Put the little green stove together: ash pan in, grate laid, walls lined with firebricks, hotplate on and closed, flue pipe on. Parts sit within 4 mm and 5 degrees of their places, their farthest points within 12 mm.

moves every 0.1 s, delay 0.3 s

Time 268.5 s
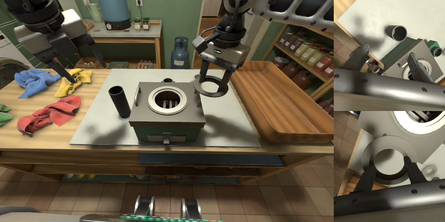C549 R536564329501600500431501572059e599514290 L447550326501597525580484558081e387512275 E503550

R452510502501489500500
R458516502500491500500
R473519501500494501500
R487517500
R497511500500499500500
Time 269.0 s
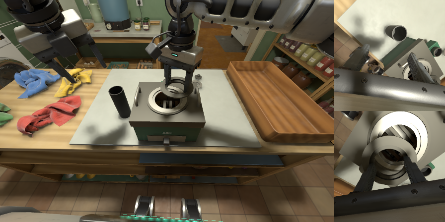C549 R509567330500600500417500555059e577515301 L447550326501597525580484558081e387512275 E503550

hold
hold
hold
R501507500
R500515501
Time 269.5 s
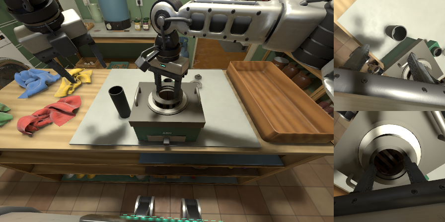C549 R503573330500600500415500552059e570518303 L447550326501597525580484558081e387512275 E503550

R500517501
R500512500
R500506499
hold
R500499500
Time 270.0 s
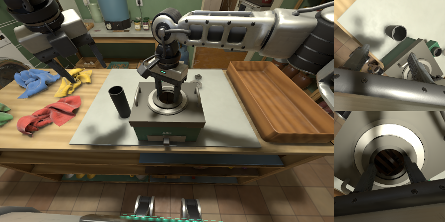C549 R503578330500600500415500552059e570521303 L447550326501597525580484558081e386512275 E503550

hold
R500499500500500501490
hold
hold
hold
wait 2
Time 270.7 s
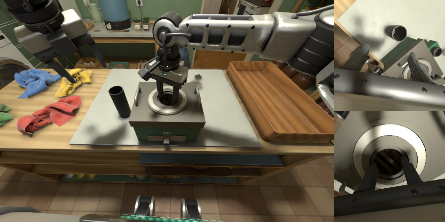C549 R504580330499600500415500552049e571522303 L447550326501597525580484558081e387512275 E503550

R500490500
R502480500500501500500
R512473501500504500500
R524473501500508499463
R538479501500513500500
R548488501500516500500e540491486
R554496502500518500500
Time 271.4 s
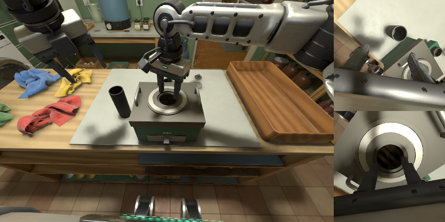C549 R504574330499600500415500553049e572518302 L447550326501597525580484558081e387512275 E503550

R554501502500519500500
R553503502500519500500
R553503502499519499500
R554504502499518499500
R554504502500518500500
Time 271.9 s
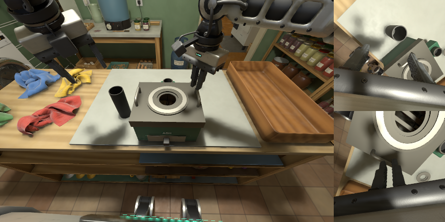C549 R527567331499600501433499574012e593515294 L447550326501597525580484558081e386512275 E503550

R554504502500519500500
R554504502500519499500
R553504502500518499500
R553504502500518500500e519502477
R554504502500519500500
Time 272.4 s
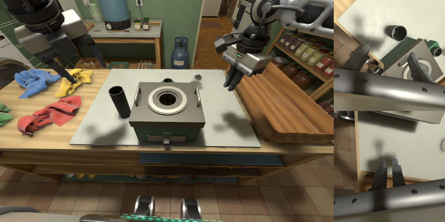C549 R559569332499600500466499594012e611518282 L447550326501597525580484558081e386512275 E503550

R554503503500519500500
R553503502500518499500
R553503502500518499500
R553504502500519500500
R554504502500519500500
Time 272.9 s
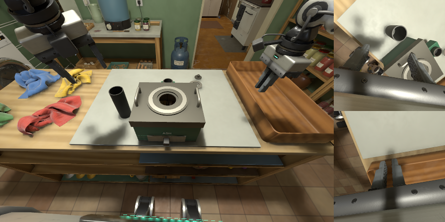C549 R588571333500600500500500600012e621521269 L447550326501597525580484558081e386512275 E503550

R554504502500518499500
R553505502500518499500
R552509502500518500500
R550515502500517500500
R542525502500515499500
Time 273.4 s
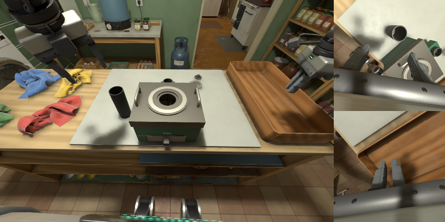C549 R614573334500600500531500595012e625523263 L447550326501597525580484558081e386512275 E503550

R533532502501512499500
R520530501501507499500e498507505
R508523501
R502512501
R500504500500500500500
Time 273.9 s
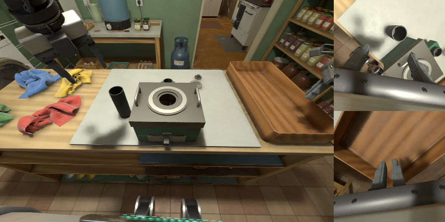C549 R641583335500600500560500580012e624527265 L447550326501597525580484558081e386512275 E503550

R500500500
hold
B500500501
B500500507
B500500518
B500500532
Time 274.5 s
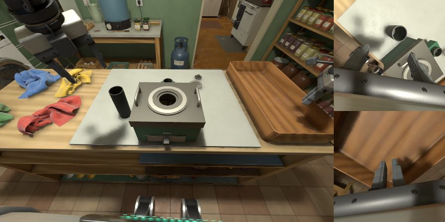C549 R643590335500600500561499579012e624528266 L447550326501597525580484558081e386512275 E503550

R498500501 L499500500 B500500544
B500500555
R499500501 L499500499500499500500 B500500564
L499500499 B500500570
R499500501 B500500574
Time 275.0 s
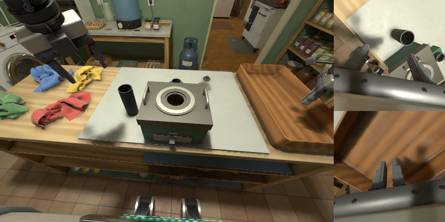C549 R643590335500600500561499579012e623528268 L447550326501597525580484558081e385512273 E503550

B500500577
B500500577
B500500573
L500500500 B500500567
B500500560
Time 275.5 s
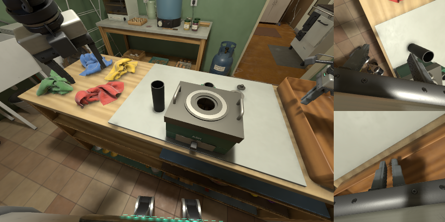C549 R643590336500600500561500579012e623529266 L447550326501597525579484558081e386512275 E503550

R501500499 B500500551
B500500540
L501500500 B500500527
R501500499 B500500514
R502500499 L502500501500501500500
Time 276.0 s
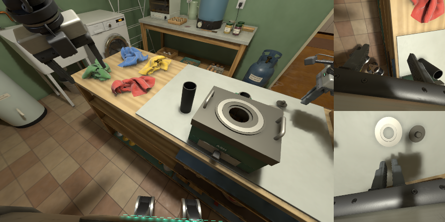C549 R643590336500600500561500579012e623529268 L447550326501597525580484558081e385512273 E503550

hold
L500500500500500500500
hold
hold
hold
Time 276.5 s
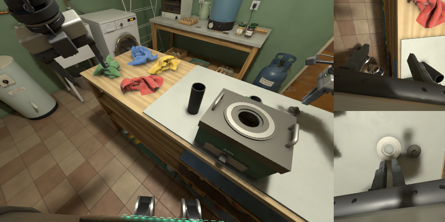C549 R643590335501600500561499579012e624528266 L447550326501597525580484558081e386512275 E503550

E497500
E479500
E449500
E416500
E393500
E388500
